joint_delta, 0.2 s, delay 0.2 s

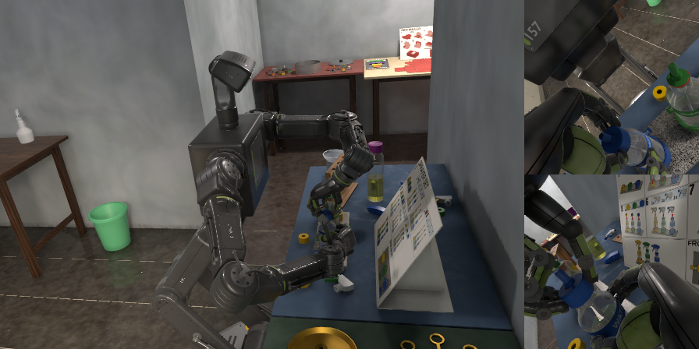R joints 34 64 -65 116 138 -33 -12, 313 -75 909, -52 78 -35, 83 55 0, 47, tips 15 14 125, 24 76 125, 6 76 126, -10 43 56, -22 42 51. L joints 90 -3 -89 82 125 -102 -105, 308 -69 972, 1 0 -100, 97 -23 1, 27, tips 16 -27 124, 24 -68 125, 5 -68 124, -10 -43 56, -22 -41 51. Torso joints 406. Base. Camera 408 -1219 1642, -22 89 -41, 98 19 -11

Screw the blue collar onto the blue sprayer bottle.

R503500499501500500503485t502523496i500487497m500490498r500500500l501499500 L552410444480455388201485t501469488i498517495m500515494r500501500l501501501 T498 B500500500
